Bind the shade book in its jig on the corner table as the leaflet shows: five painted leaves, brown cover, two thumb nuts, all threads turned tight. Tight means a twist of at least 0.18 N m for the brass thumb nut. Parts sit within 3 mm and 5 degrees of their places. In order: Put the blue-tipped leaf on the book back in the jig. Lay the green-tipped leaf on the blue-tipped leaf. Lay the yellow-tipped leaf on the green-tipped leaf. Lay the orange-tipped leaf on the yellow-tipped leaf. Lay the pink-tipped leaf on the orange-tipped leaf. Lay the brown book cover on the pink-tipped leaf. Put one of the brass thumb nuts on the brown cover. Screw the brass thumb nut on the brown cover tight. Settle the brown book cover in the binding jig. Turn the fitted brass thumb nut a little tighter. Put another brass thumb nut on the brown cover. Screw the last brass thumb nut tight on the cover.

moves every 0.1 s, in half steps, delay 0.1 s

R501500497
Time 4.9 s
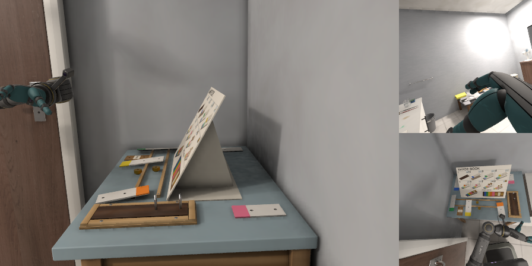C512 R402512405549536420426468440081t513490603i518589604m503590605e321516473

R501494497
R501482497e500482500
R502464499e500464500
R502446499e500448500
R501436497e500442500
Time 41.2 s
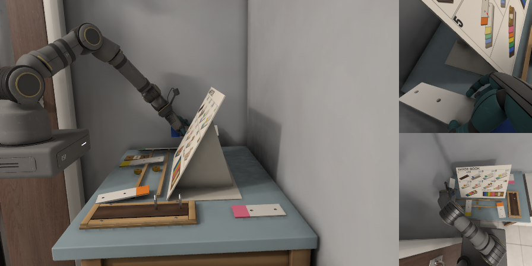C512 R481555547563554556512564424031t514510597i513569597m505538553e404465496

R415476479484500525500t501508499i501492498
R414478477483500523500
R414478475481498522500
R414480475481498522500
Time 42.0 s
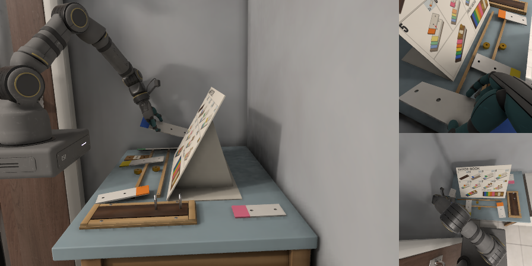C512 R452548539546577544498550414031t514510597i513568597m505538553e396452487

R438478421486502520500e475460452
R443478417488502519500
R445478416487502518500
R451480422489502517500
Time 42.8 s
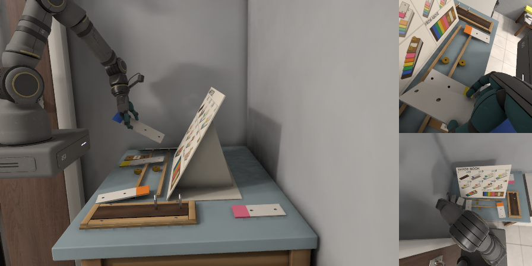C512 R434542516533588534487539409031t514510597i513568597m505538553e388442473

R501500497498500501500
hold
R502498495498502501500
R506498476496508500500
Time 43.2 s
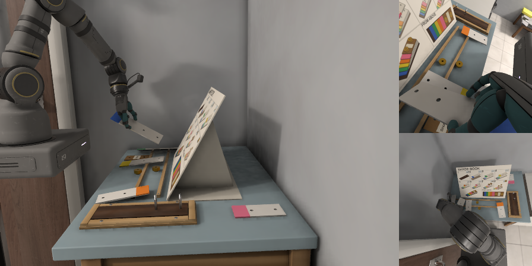C512 R434542515532589532487538408031t514510597i513568597m505538553e388442473

R511498451491516499500
R519500416484526497500
R525500392477532496500
R529500378474538495500
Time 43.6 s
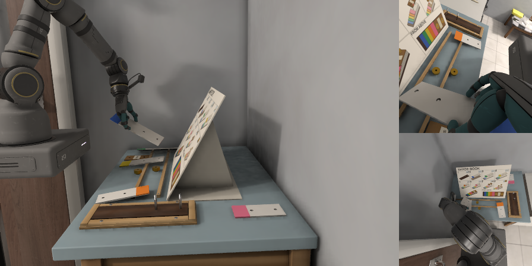C512 R437542504536591522476532408031t514510597i513568597m505538553e388441471

R528498372473540495500
R530498371474540495500
R531500368474540493500
R536502369473538487500
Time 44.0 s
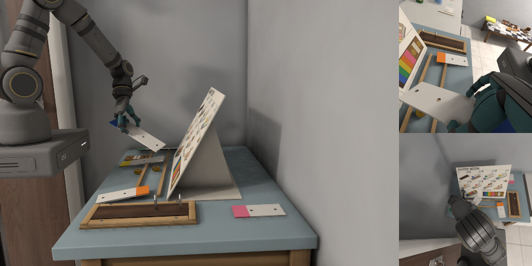C512 R442542482542591499456519412031t514510597i513568597m505538553e390441469

R538504368474538482500
R540506369474536478500
R543506370474534476500e530514510
R543508370473532474500
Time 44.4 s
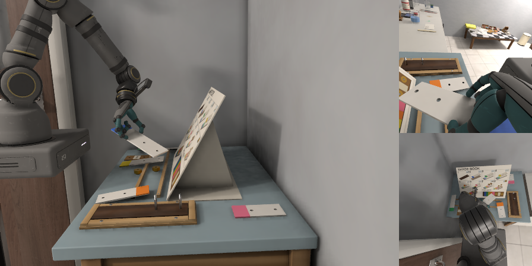C512 R448543459549584476440513421031t514510597i513568597m505538553e395442468

R543508372473530474500
R543508370472526472500
R540512369473518474500
R535516367472504476500
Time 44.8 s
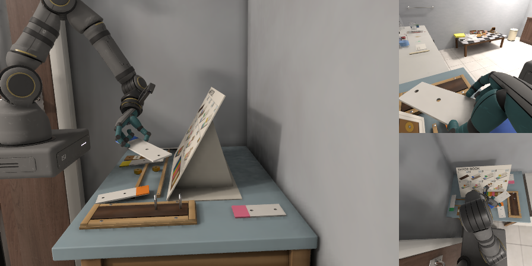C512 R456544437555571456430511430031t514510597i513568597m505538553e402446471

R531520366469490480500
R526522370466478485500
R520522379468468489500e553552533
R517522393472462494500
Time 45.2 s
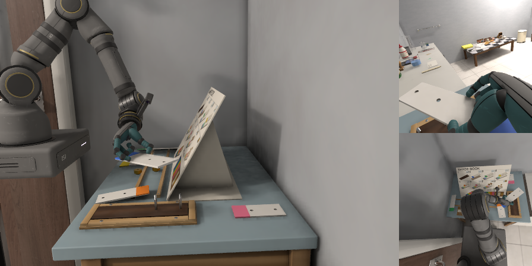C512 R461547415565556449436504423031t514510597i513568597m505538553e411453474

R511520406478456498500
R504518426486454503500
R497518441494452507500
R493516460502452512500
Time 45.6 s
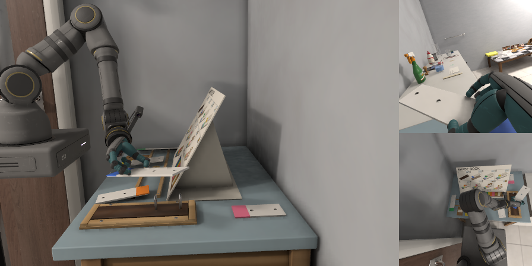C512 R462549401577551461458495409031t515510597i513568597m505538553e418461476

R491516471506452515500
R490512480508454516500
R489512483508454516500
R492510484510454515500
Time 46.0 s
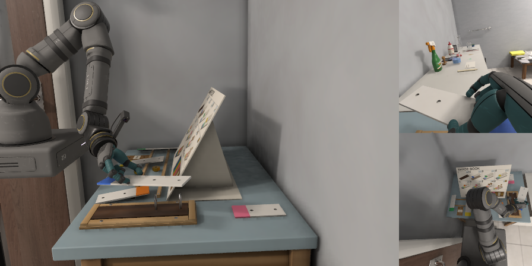C512 R461552397579559484484496401031t515510597i513568597m505538553e420459467

R491512482508456516500
R492510486508462514500
R493508488507468512500
hold
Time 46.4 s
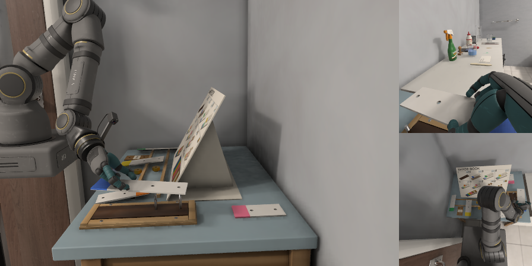C512 R459554395575566505507500400031t515510597i513568597m505538553e420457457

hold
R500500500501496502500
hold
hold
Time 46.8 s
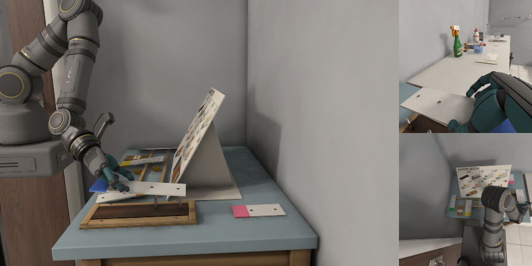C512 R459554395574567509511501401031t515510597i513568597m505538553e420456455

hold
R500508517498500494500
R498516535498500488500
R497524548496502484500
R496526546496502484500
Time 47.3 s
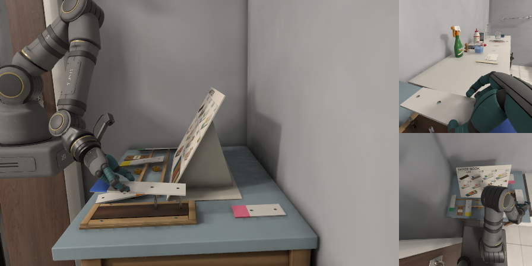C512 R459556399576564508511500401031t515510597i513568597m505538553e422459457

R498524533
R499520515
R501516504
R500516500
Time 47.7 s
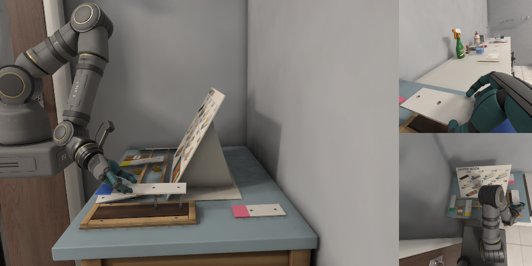C512 R458559404580560507510497401031t515510597i513568597m505538553e426464459

R500514500
R500514500
R500514500
R502514499e510518505
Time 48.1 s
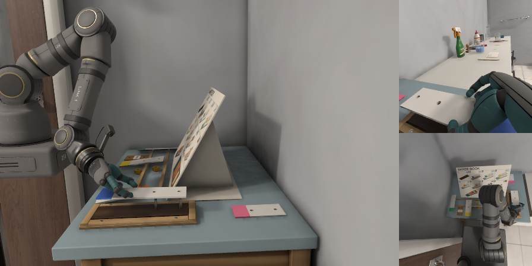C512 R458562404580560507510497401031t515510597i513568597m505538553e428467458

hold
hold
hold
hold
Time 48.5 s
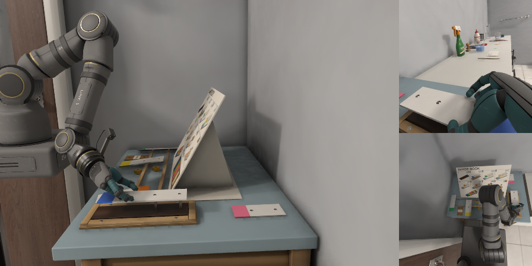C512 R459563404580560507510498401031t515510597i513568597m505538553e429468459

R500514500
R500528500
R500540500
R499538498
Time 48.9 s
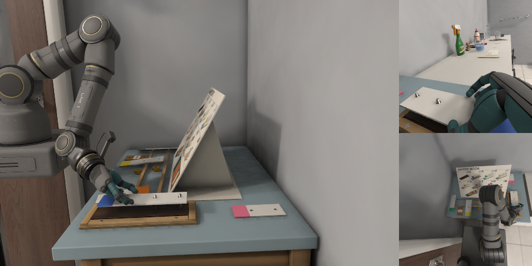C512 R459567404580560507510497401031t515510597i513568597m505538553e431472459

R499528498
hold
R500504500
hold
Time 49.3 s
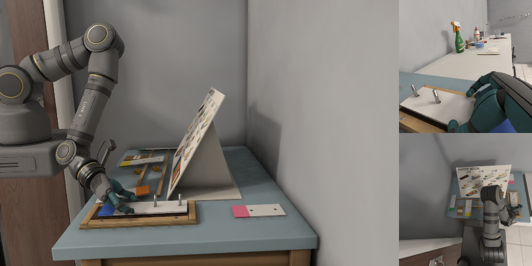C512 R458570404580560507510497401031t515510597i513569597m505538553e433476458

Rt499508499i501492498
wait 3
R501498502
hold
hold
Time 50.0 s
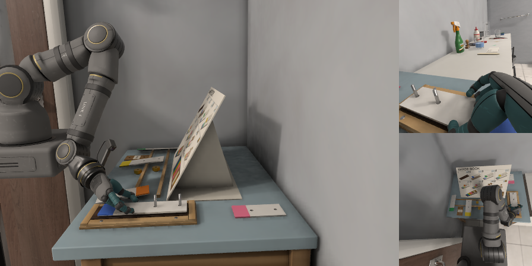C512 R458570404580560507510497401031t514510597i513568596m505538553e432475458

R500500500
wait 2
Rt500504499i501496499
Rt499500500i500499500
Rt500499501i500501501
Rt500499502i500502503
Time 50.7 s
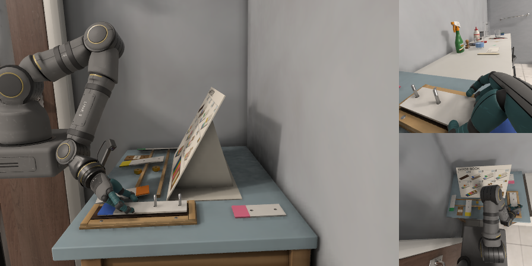C512 R458570404580560507510498401031t514509597i513569596m505538553e432476458

Rt501497504i500503504
Rt500495503i500505504m500499504
Rt499494502i500505502m500499506
Rt499495500i500504501m500499506
R502486499500498500500i500503500m500500505
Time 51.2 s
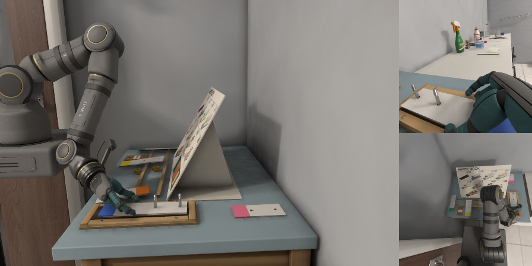C512 R458570404580560507510498401039t514504601i513575601m505537557e432476458

R504464499500496500500m500500504
R513448495500488500500
R526448490498474501500t499499500
R540460487498460501500e490480478
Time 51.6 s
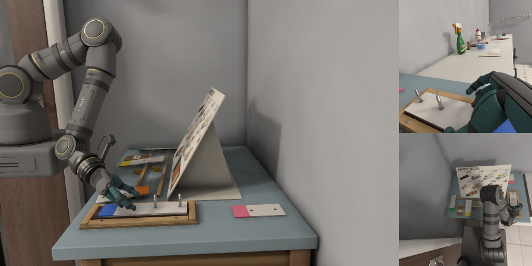C512 R460565404579560510514497401042t513502600i513577601m505537562e429469457

R548470486496452501500
R550476485496450501500
R548476486496452501500
R545476489496452501500
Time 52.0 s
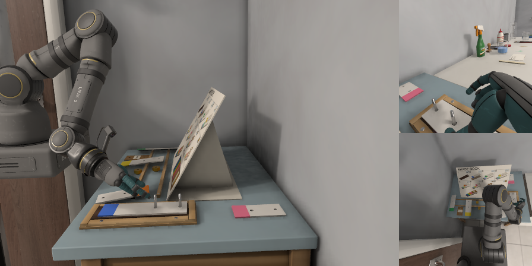C512 R467560402574561529540496408043t512501600i513577601m505537562e429469452

R542476497496452501500
R535478508494450500500e506510483
R527478520492450501500e505510492
R517480532487452501500e504508500
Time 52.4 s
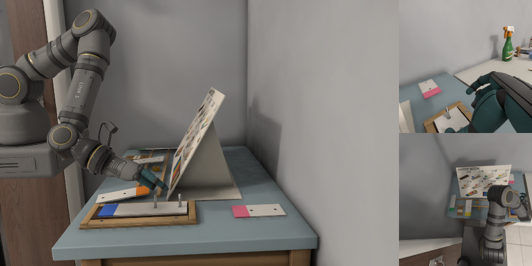C512 R474556403562563546564494423043t512501600i513577601m505537562e430470449

R508478544485452499500e500498511
R500480556485454499500
R493480565483454500500
R489482573483454500500
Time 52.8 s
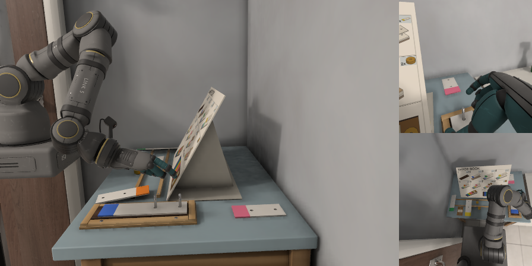C512 R474553411548567556582488444043t512501600i513577601m505537562e429469451

R486482576482454498500
R484482581482454498500e488484541
R481482586483454500500e484482549
R479484596482454503500e479478557
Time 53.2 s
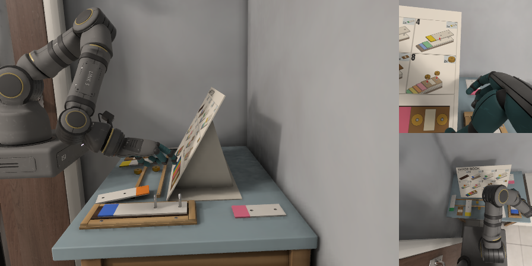C512 R471550424533574559594483469043t512501600i513577601m505537562e427466458

R476486605484454502500e469472559
R473488615482452503500e460468564
R470490623484452504500e452466565
R470490625482452505500e444464566
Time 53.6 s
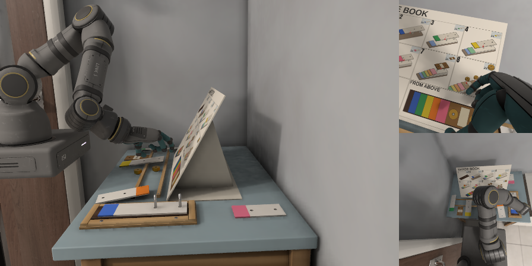C512 R467548442516580557598482497043t512501600i513577601m505537562e421461468

R469492627484454504500e439466564
R474496630482454505500e433468560
R478498633484454504500e433472555
R483502637484454502500e436478550
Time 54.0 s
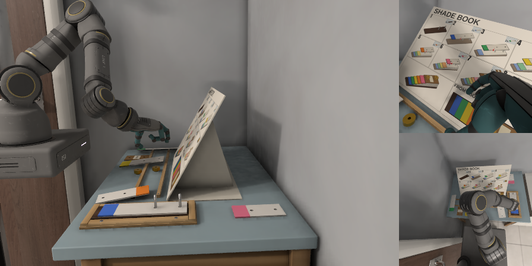C512 R461547463499586551596486525043t512501600i513577601m505537562e410455479

R487504640484454502500e440486546
R489506641484454502500e446494544
R491508640484452502500e452500544
R491508634484454502500e460508541
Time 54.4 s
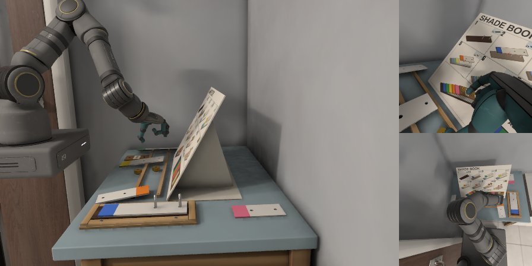C512 R459548486486591540586491551043t512501600i513577601m505537562e401454487

R489510628484454502500e468514540
R489512622484454502500e476520539
R489514618482454503500e483526541
R489516611482454503500e490532540
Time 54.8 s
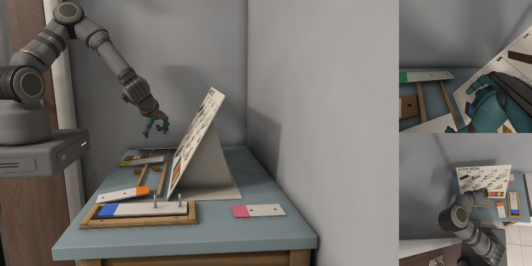C512 R456550508475594525568498573043t512501600i513577601m505537562e396457494

R490516604482454505500e494536541
R489518596484454504500e502542538
R490520587484454504500e507548536
R491522578484456504500
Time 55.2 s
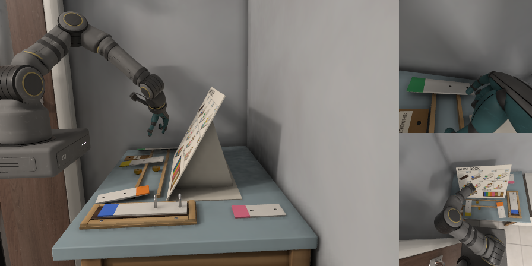C512 R455553525469595507546508588043t512501600i513577601m505537562e396463500

R493524571485454506500
R494524564487454505500
R495526560488454507500
R495524553489458506500
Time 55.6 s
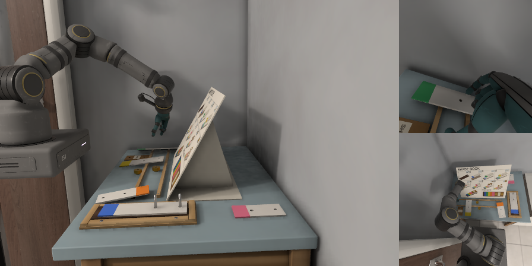C512 R453557537466594490521518596043t512501600i513577601m505537562e399473505

R495520543491466505500
R496514529493476503500
hold
hold
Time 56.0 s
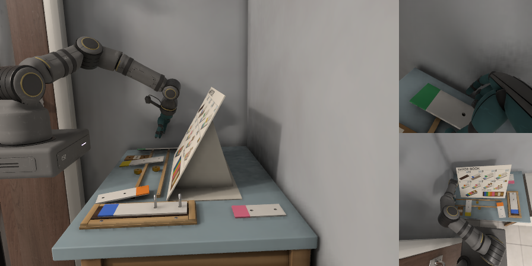C512 R452561543467592478501524597043t512501600i513577601m505537562e403480506

hold
hold
R500518500t500503496i500498497
R501538502502500499500t500504500i500496500
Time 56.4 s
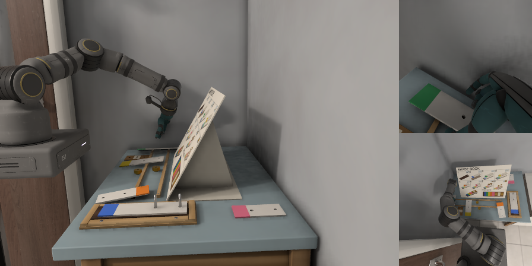C512 R452561544467592477501524597042t512502600i513576601m505537562e403480506

R501558502t500501498i500499497
R502564499t500502500i500499500
R500560500t500506499i500494499m500500498
R499548498t500501499i500499500m500500501
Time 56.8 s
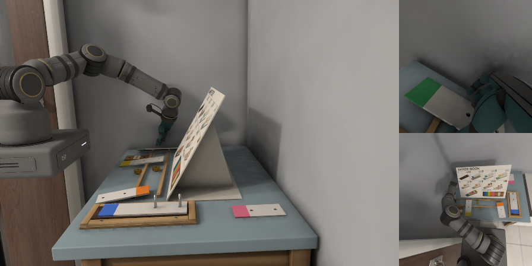C512 R452571544467592478500524597037t512506598i513573599m505537562e405486507

R499528498t500504500i500496499m500500499
Rt501507500i501493499m500500497
Rt501498500i500503500m500500501
R500508496t501502500i500498500m500500499
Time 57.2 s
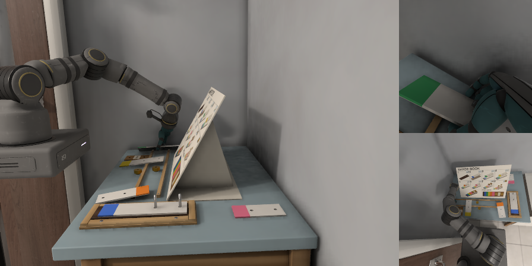C512 R452574545467592479501523597029t513511598i514567597m505537560e406488507

Rt500505499i500496499m500500498
Rt500508499i500494499
R502502495502498499500t500502503i499500504m500500499
R503496492506496500500t501489508i499513510m500500502
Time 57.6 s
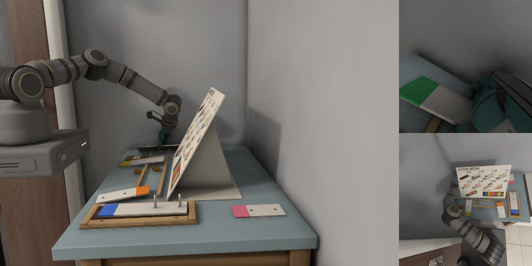C512 R452575545467592479500523597024t513514598i514564596m505537558e406488507

R503494492513496501500t498481507i499518510m500500504
R503498492516494503500t499483503i499522505
R502504493516494503500i499525499
R502506495516492503500t500495499i499527494
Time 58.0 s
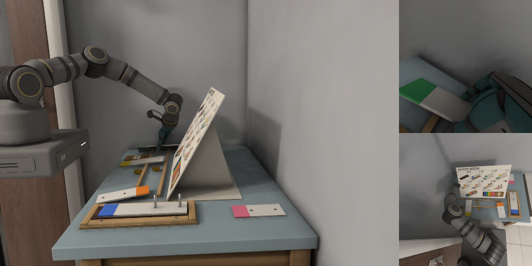C512 R453573544468594487497513599048t512496605i514576607m505537562e408486505

R504502494516492503500i499520493
R504494494518494502500i499513494
R504490494515494501500i500506497
R504490494513496501500i500497501
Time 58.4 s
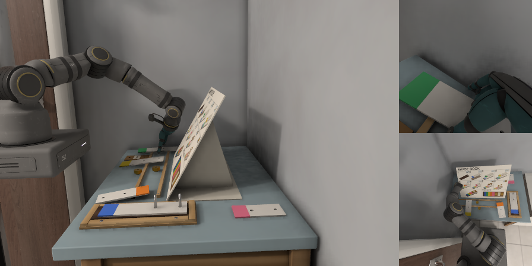C512 R454573544467594494493504600059t512493604i513592603m505537562e410486504

R502494495509496501500i500494502
Ri500495502
hold
hold
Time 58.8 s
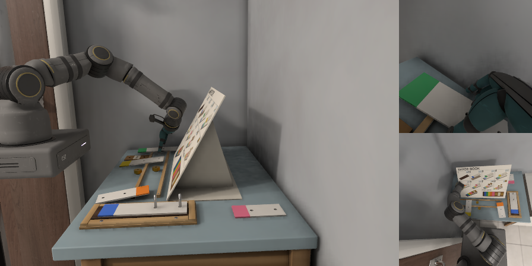C512 R454572543467594497492500600056t512493604i513585605m505537562e411486503

hold
hold
hold
R501500497
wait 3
Rt501499500i500501500
Rt501498499i500502499
Rt500497499i500503499
Rt500498499i500504499
hold
